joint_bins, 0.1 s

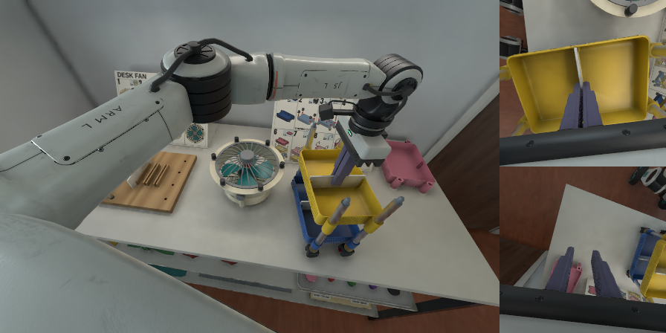R joints 119 36 -116 42 -68 102 159, 577 -407 385, 0 0 -100, -42 91 0, 32. L joints 95 -5 -96 57 -83 87 -4, 517 -57 205, 0 0 -100, 91 41 0, 3. Torso joints 371. Base. Head 23 48. Camera 142 31 598, 62 26 -74, 39 -92 0

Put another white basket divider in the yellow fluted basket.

128 128 128 128 128 128 128 65 128 128 128 128 128 128 128 55 128 128 128 128 128 128
